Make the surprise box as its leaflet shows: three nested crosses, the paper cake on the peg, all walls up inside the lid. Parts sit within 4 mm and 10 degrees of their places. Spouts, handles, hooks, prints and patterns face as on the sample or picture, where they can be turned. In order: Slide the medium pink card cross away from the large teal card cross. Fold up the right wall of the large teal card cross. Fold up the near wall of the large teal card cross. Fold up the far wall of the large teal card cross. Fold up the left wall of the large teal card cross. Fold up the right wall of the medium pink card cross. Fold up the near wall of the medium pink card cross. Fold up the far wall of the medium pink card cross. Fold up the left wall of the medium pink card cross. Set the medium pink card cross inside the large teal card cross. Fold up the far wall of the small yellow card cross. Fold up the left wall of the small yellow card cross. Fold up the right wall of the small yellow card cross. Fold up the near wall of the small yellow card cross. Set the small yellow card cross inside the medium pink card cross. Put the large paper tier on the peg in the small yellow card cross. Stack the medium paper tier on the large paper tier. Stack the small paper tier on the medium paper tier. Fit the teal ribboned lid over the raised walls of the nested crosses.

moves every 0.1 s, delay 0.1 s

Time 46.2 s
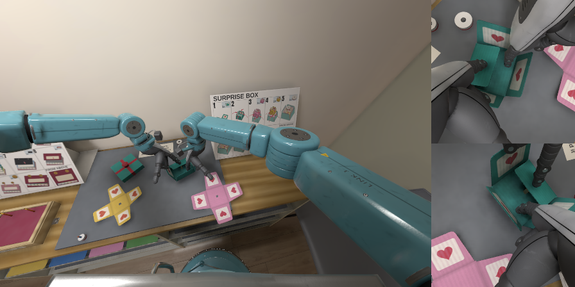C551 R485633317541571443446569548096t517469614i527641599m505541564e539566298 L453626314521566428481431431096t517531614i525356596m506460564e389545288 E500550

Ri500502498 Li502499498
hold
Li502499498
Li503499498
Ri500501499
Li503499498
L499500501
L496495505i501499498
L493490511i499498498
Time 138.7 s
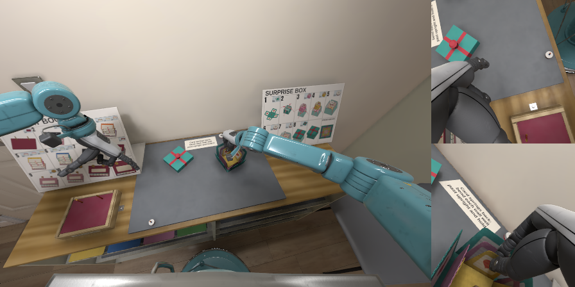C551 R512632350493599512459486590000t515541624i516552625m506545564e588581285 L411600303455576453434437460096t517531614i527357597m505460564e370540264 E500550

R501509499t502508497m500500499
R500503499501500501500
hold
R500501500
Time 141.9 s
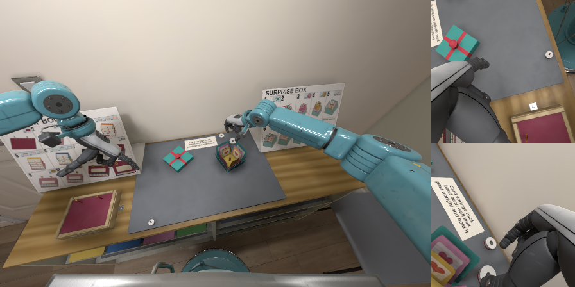C551 R518624366499600502441498580031t515516624i515579625m506544574e586568293 L411599303455576453434437460096t517531614i527357597m505460564e370540264 E500550

R508528523497494498500
R505533513499497499500
R503529505500499499500
R502518501
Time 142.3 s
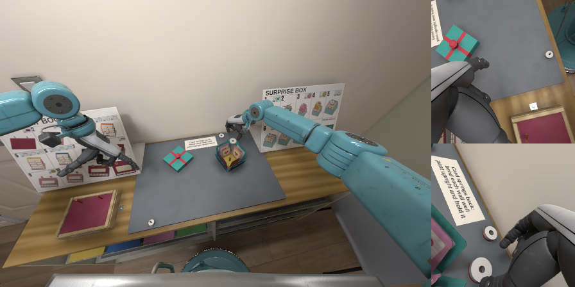C551 R521634373501600498434503575031t515515624i515579625m506544574e573569297 L411599303455576453434437460096t517531614i527357597m505460564e370540264 E500550

R501507500
hold
hold
hold
R500507500
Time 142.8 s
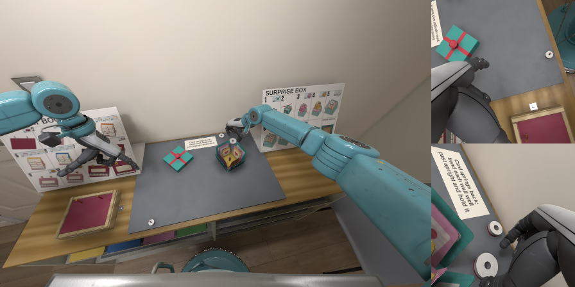C551 R521637373502600498434503575031t515515624i515579625m506544574e571571297 L411599303455576453434437460096t517531614i527357597m505460564e370540264 E500550

R500514500
R499517500
R500514501
R500508500
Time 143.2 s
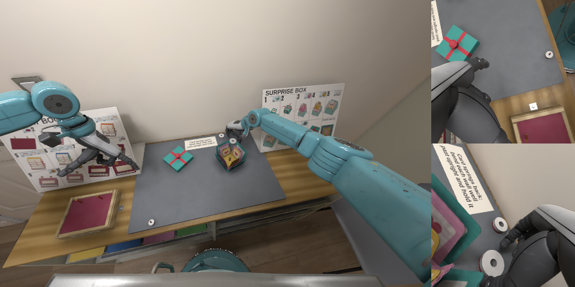C551 R521642373502600498434503575031t515515624i515579625m506544574e568573296 L411599303455576453434437460096t517531614i527357597m505460564e370540264 E500550

hold
hold
Rt500505500i500495500
hold
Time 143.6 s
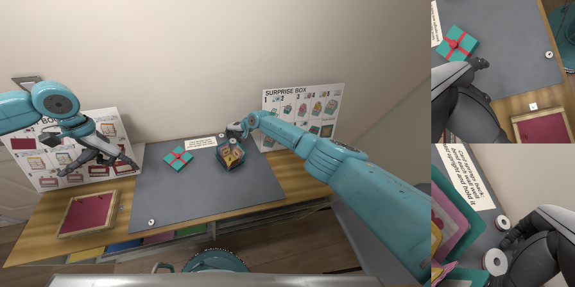C551 R521644374501600498434502575031t515515624i515578625m506544574e567574296 L411599303455576453434437460096t517531614i527357597m505460564e370540264 E500550

Rt500505500
Rt500504500i501495500
Rt500504500i501495500
Ri501495500
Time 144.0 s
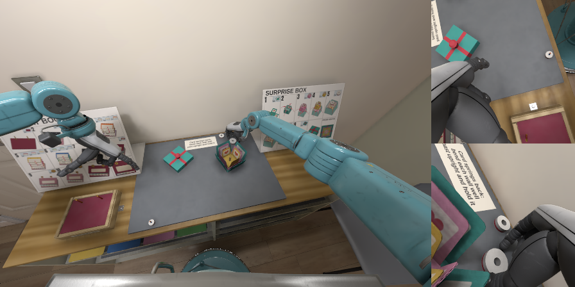C551 R521644374501600499434502575024t515521624i515576625m506544574e567574296 L411599303455576453434437460096t517531614i527357597m505460564e370540264 E500550

Rt500503500i501494500
Rt500503500i500494500
Rt500504500i500494500
Ri500493500
Rt499500500i501496499
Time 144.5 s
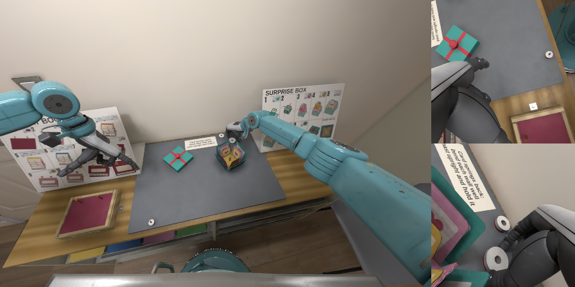C551 R521643374501600499434502575019t515524624i515574626m506544574e567574296 L411599303455576453434437460096t517531614i527357597m505460564e370540264 E500550

Rt500504499i501492498m500500499
Rt500507498i501490497m500500497
Ri501491498
R501500499m500500497
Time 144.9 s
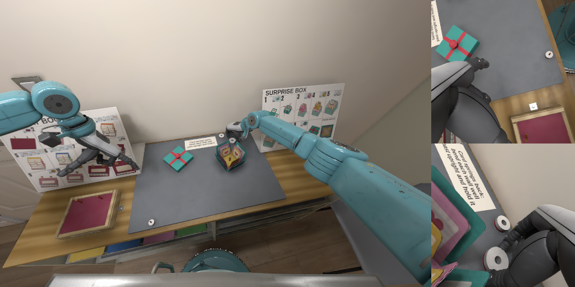C551 R521644374501600498434502575018t515525624i515572625m507544573e567574296 L411599303455576453434437460096t517531614i527357597m505460564e370540264 E500550

R501496500t501507499m500500497
R501491500m500500497
R500485500i501492499m500500497
R500480500e511489503
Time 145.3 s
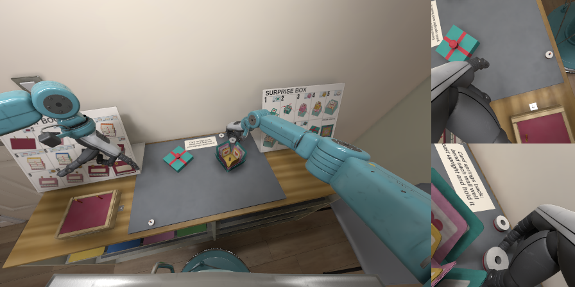C551 R521642373502600498434503575018t515525624i515571625m507544569e568573296 L411599303455576453434437460096t517531614i527357597m505460564e370540264 E500550

R500476499m500500497e513487503
R499471497500499500500e516486503
R499463494
R498463489500496500500m500501497
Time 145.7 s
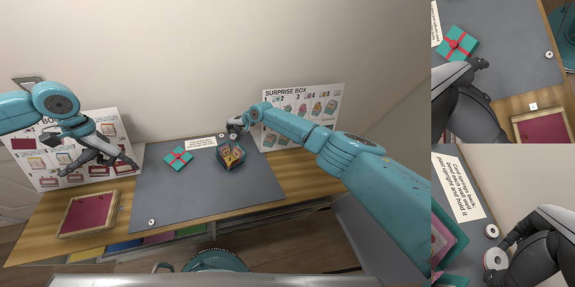C551 R521633373502600498434503575018t515525624i515571625m507544566e574569297 L411600303455576453434437460096t517531614i527357597m505460564e370540264 E500550

R497468483500493500500
R495479479499489500500
R495488478499485500500
R495495476499483500500
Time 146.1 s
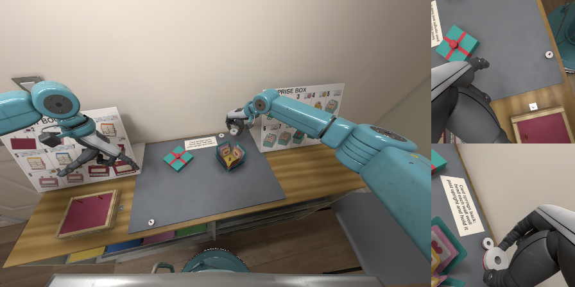C551 R520620367502600499427503568018t515525624i515571625m507545563e582564297 L411599303455576453434437460096t517531614i527357597m505460564e370540264 E500550

R495498473499483500500
R494500472500482501500
R495501474500482501500
R495502477500483500500
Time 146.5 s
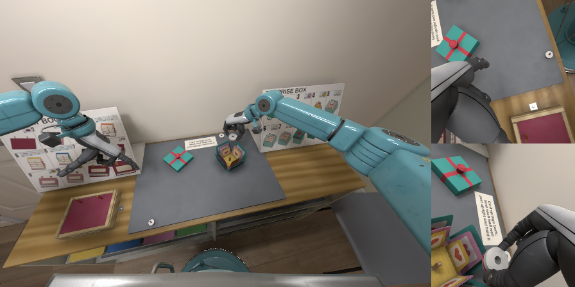C551 R518618356502600499413503548018t515525624i515571625m507545563e587565294 L411599303455576453434437460096t517531614i527357597m505460564e370540264 E500550

R496503481499484500500e502499499
R496507483499487500500t502508498
R496513484500492500500
R497515487
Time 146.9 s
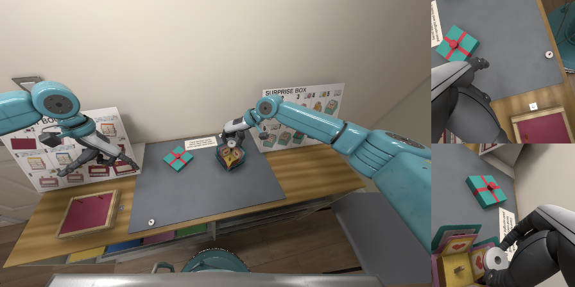C551 R516620348502600499404502528018t515525624i515571625m507545563e588565293 L411600303455576453434437460096t517531614i527357597m505460564e370540264 E500550

R499508494
hold
hold
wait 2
R501510500
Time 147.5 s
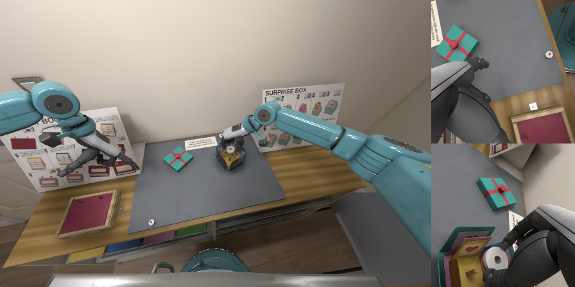C551 R515623344502600500403502525018t516525624i515571625m507545563e589567292 L411600303455576453434437460096t517531614i527357597m505460564e370540264 E500550

R502520500
R502526500
R501525500
R500519500
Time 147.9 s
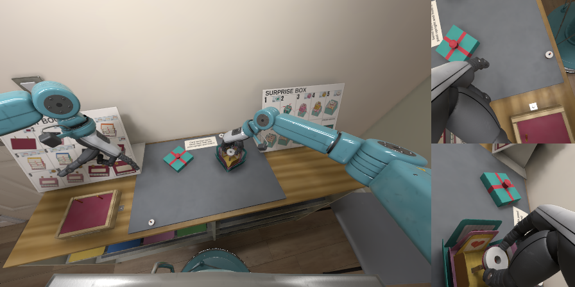C551 R516630344502600499403502525018t516525624i515571625m507545563e588571291 L411600303455576453434437460096t517531614i527357597m505460564e370540264 E500550

R500513500
R500509500
R500508500
R500510500
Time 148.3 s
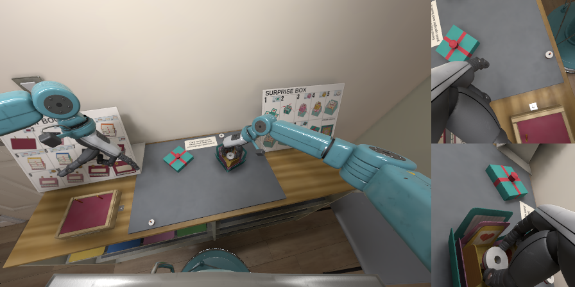C551 R516637344502600500403503525018t516525624i515571625m507545563e586574290 L411600303455576453434437460096t517531614i527357597m505460564e370540264 E500550

R500513500
R500513500
R500511500
R500507500
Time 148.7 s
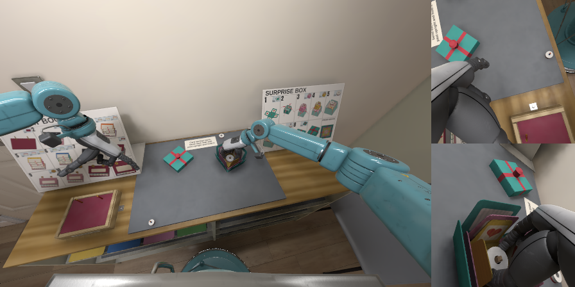C551 R516641344502600500403502525018t516525624i515571625m507545563e585576290 L411600303455576453434437460096t517531614i527357597m505460564e370540264 E500550

hold
hold
Rt500506499i500494499
Rt500502500i500498500
Rt500499500i500501500
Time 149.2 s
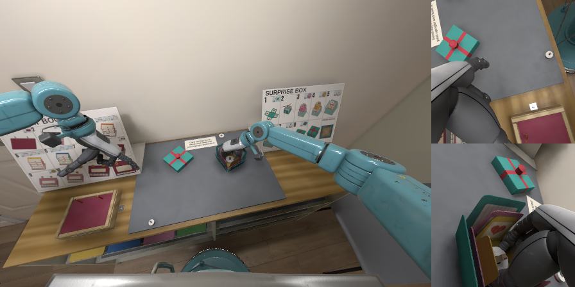C551 R516643344502600500403502525018t516525624i515571625m507545563e584577290 L411600303455576453434437460096t517531614i527357597m505460564e370540264 E500550

Rt500499500i500501500
Rt500498500i500502500
Rt500498500i500502500
Rt500498500i500503500
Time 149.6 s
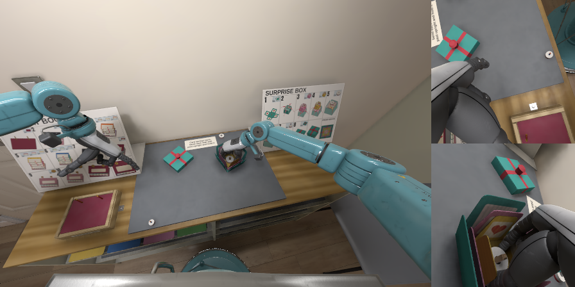C551 R516643344502600500403502525021t516523624i515573625m507545563e584577290 L411600303455576453434437460096t517531614i527357597m505460564e370540264 E500550

hold
Ri500501500
hold
hold
hold
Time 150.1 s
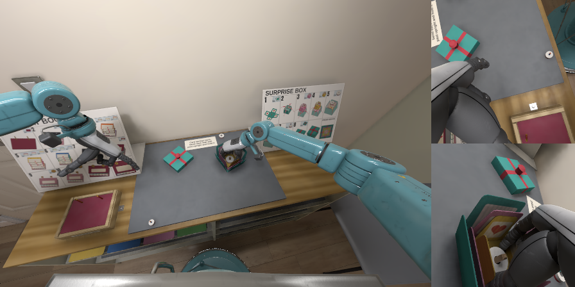C551 R516643344502600500403502525024t516521624i515576626m507545563e584577290 L411600303455576453434437460096t517531614i527357597m505460564e370540264 E500550

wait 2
R500499500
R500492500
R500482500t500498500i500499500m500499503
R500471500m500499507
R500465500m500499508e510481506
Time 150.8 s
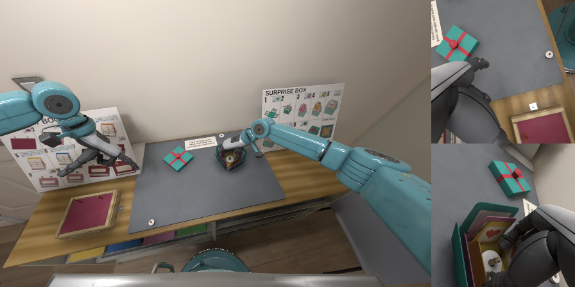C551 R516638344503600500403503525024t516520624i515575626m507544564e585575290 L411600303455576453434437460096t517531614i527357597m505460564e370540264 E500550

R500461500t499499500m500500506
R500463500m500500505
R500476500
R500491500
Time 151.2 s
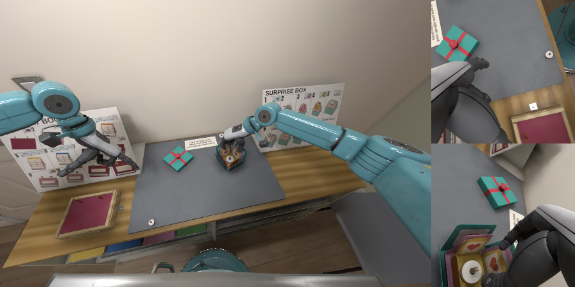C551 R515623344502600500403502525025t515519624i515575626m507543573e589568292 L411599303455576453434437460096t517531614i527357597m505460564e370540264 E500550

hold
hold
B500498504
B500494515
B501488531
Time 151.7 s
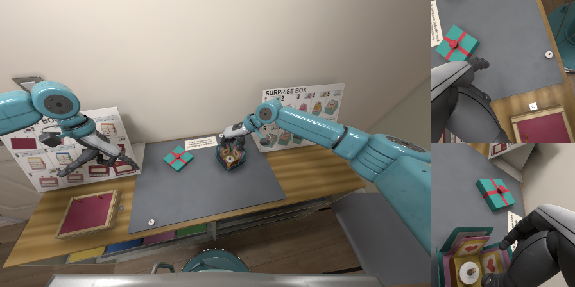C551 R516622344503600500403503525025t515519624i515575626m507543574e590567292 L411600303455576453434437460096t517531614i527357597m505460564e370540264 E500550

B501482547
B502478559
B502476566
B502475568
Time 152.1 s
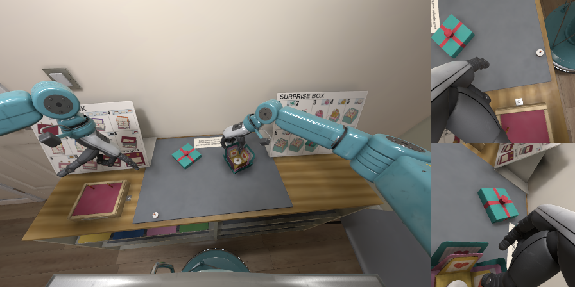C551 R515622344502600500403502525025t515519624i515575626m507543574e590567292 L411599303455576453434437460096t517531614i527357597m505460564e370540264 E500550

B502475567
B502477562
B502481552
R500500500 B501486538
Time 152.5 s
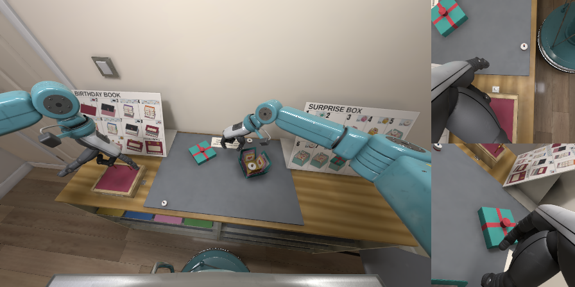C551 R515622344503600500403503525025t515519624i515575626m507543574e590567292 L411599303455576453434437460096t517531614i527357597m505460564e370540264 E500550

B500492522
hold
hold
hold
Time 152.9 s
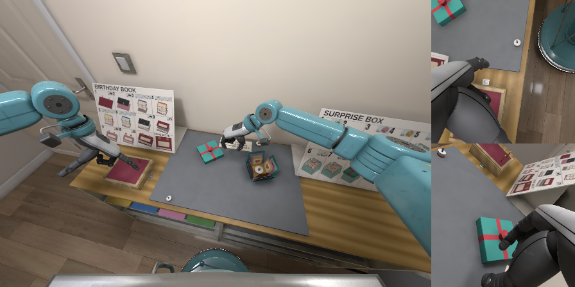C551 R516622344503600500403503525025t515519624i515575626m507543574e590567292 L411599303455576453434437460096t517531614i527357597m505460564e370540264 E500550

hold
hold
R508503505500501500500
R517506511501503500500
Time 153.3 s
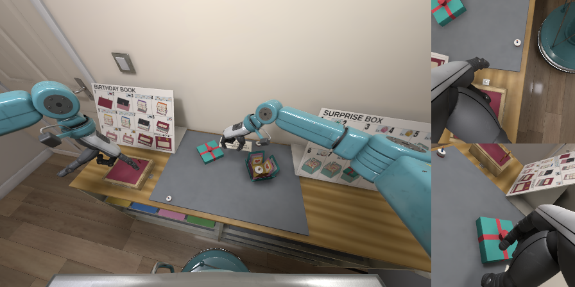C551 R516622344502600500403502525025t515519624i515575626m507543574e590567292 L411599303455576453434437460096t517531614i527357597m505460564e370540264 E500550

R527508518501505500500
R532510521501505499500
R537512524501506499500
R539513525501506499500
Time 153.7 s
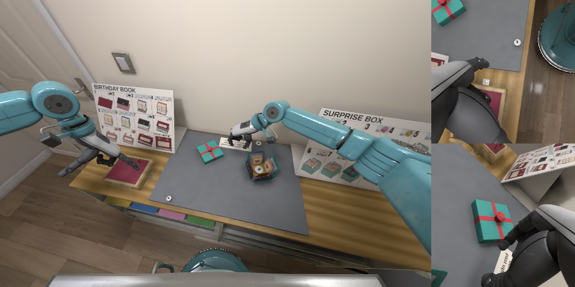C551 R527626352503600501405503531025t515519624i515575626m507543574e592568290 L411599303455576453434437460096t517531614i527357597m505460564e370540264 E500550

R540513526502506499500
R538513525502506499500
R537513525502507499500
R535514523502508499500
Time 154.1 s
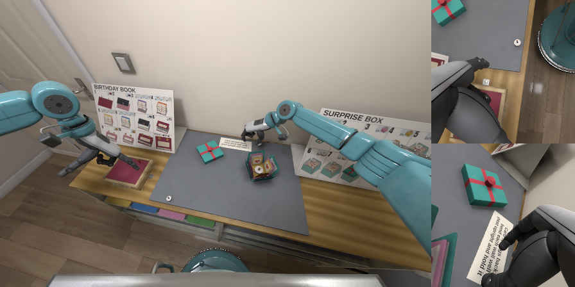C551 R542630361504600502408503539025t515519624i515575626m507543574e592569290 L411599303455576453434437460096t517531614i527357597m505460564e370540264 E500550

R528515518
R519515513501503500500
R509510507
R503504502
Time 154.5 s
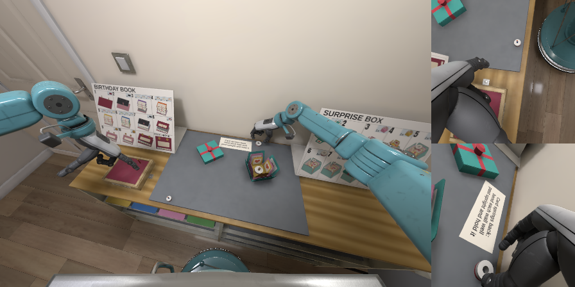C551 R553636369504600503411502546025t515519624i515575626m507543574e588570292 L411599303455576453434437460096t517531614i527357597m505460564e370540264 E500550

hold
hold
R500508500
R500515500
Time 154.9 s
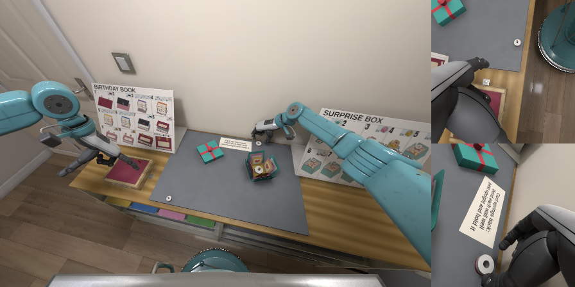C551 R554637369504600504411502546025t515519624i515575626m507543574e587571292 L411599303455576453434437460096t517531614i527357597m505460564e370540264 E500550

R499516500
R500513500
R500508500
R500503500
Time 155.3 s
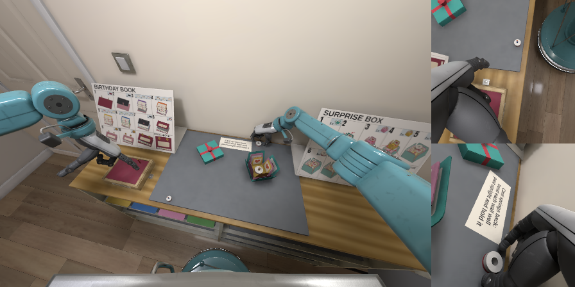C551 R554643369505600504411502546025t515519624i515575626m507543574e583573292 L411599303455576453434437460096t517531614i527357597m505460564e370540264 E500550

hold
Ri500501500
hold
Rt500505500i500495500
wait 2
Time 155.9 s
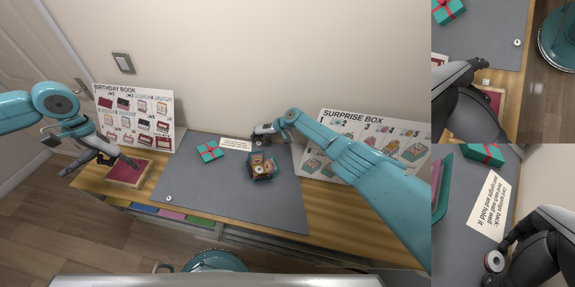C551 R554644369504600504411502546024t515520624i515574625m507543574e583573292 L411600303455576453434437460096t517531614i527357597m505460564e370540264 E500550

Rt500504500i500494500
Rt500504500i500494500
Ri500493499
Rt500504500i501492499
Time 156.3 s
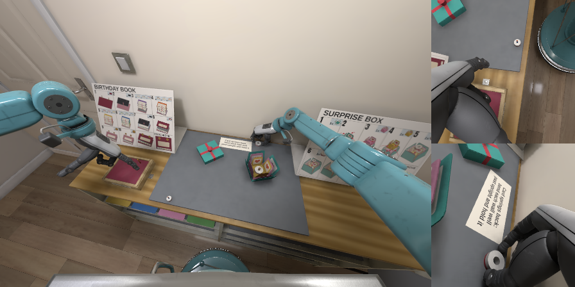C551 R554644369504600504411502546017t515526624i515571626m507543574e583573292 L411600303455576453434437460096t517531614i527357597m505460564e370540264 E500550

Rt500504500i501493499
Rt500500499i501497500
Rt500503499i501494499m500500499
Rt500507498i501491498m500500497
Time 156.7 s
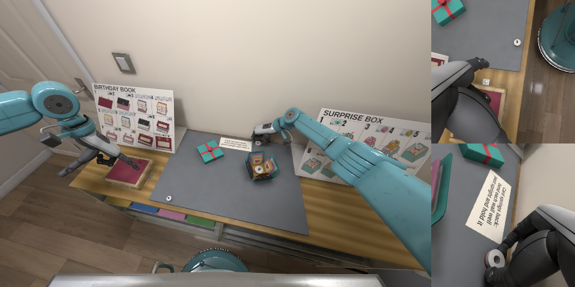C551 R554644370504600504411502546013t515528624i515568626m507543574e583573292 L411600303455576453434437460096t517531614i527357597m505460564e370540264 E500550

hold
R501500499t501507499i501491498m500500497
R501497499m500500497
R500491499m500500497
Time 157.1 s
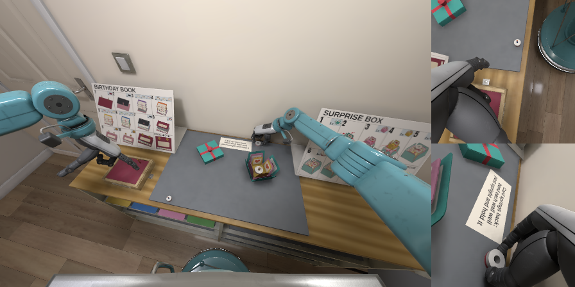C551 R554644369504600504411502546012t515528624i515567626m507543571e583573292 L411600303455576453434437460096t517531614i527357597m505460564e370540264 E500550

R500485500m500500497
R500480500e513489500
R499477498t501508498m500500497
R499471493
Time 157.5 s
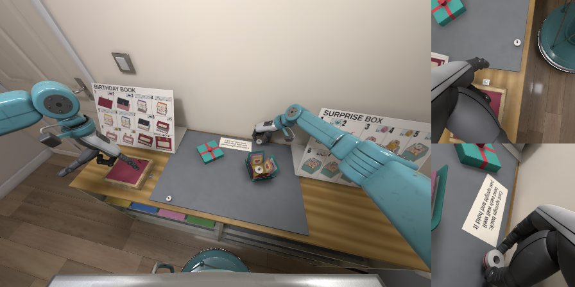C551 R554638369505600504411502546012t515528624i515566626m507544567e587571292 L411599303455576453434437460096t517531614i527357597m505460564e370540264 E500550

R498467485m500500497
R496468475500502500500
R493478464499505500500
R491488457499507500500m500501499
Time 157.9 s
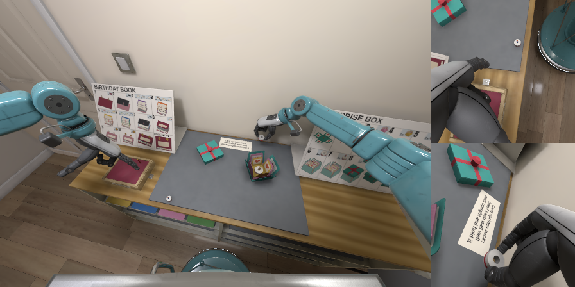C551 R553625361505600504412503548012t515528624i515566626m507544564e603565285 L411600303455576453434437460096t517531614i527357597m505460564e370540264 E500550

R491495454499507501500e532493474
R490498453500507501500
R490499453500508501500
R491500458499507501500
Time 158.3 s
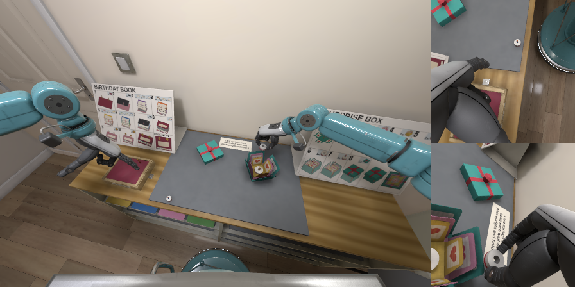C551 R550623345506600503417503556012t515528624i515566626m507544563e612563276 L411600303455576453434437460096t517531614i527357597m505460564e370540264 E500550

R493503466499504501500
R495504477499502500500
hold
hold
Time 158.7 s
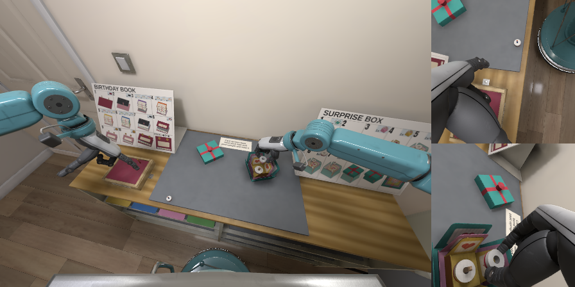C551 R547623331505600503421502562012t515528624i515566626m507545563e618563269 L411600303455576453434437460096t517531614i527357597m505460564e370540264 E500550

R500500500
hold
R500501500
R500510500
R500519500
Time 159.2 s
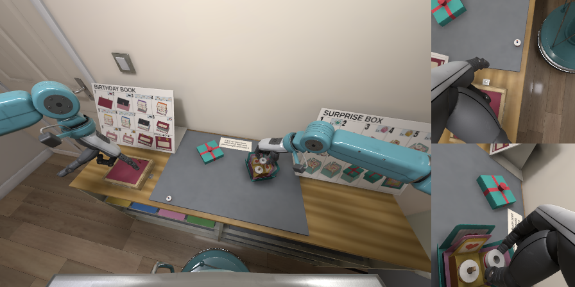C551 R547624330505600502421503562012t515528624i515566626m507545563e618563269 L411600303455576453434437460096t517531614i527357597m505460564e370540264 E500550

R501525500
R501524500
R500519500
R500513500
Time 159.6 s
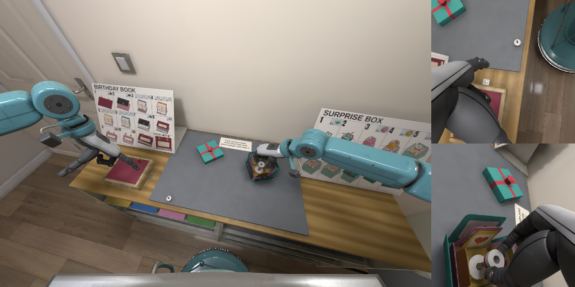C551 R547632330505600502421503562012t515528624i515566626m507545563e616567269 L411600303455576453434437460096t517531614i527357597m505460564e370540264 E500550

R500509500
R500508500
R500508500
R500508501
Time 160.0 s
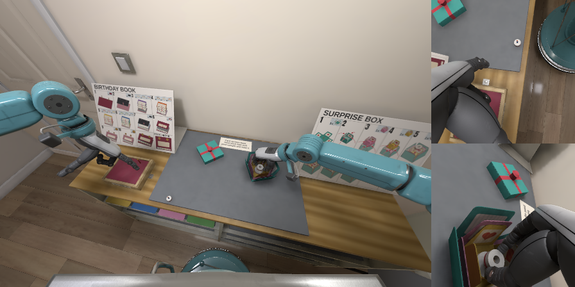C551 R547637330505600502421503562012t515528624i515566626m507545563e615569269 L411600303455576453434437460096t517531614i527357597m505460564e370540264 E500550

R500507500
R500506500
hold
hold
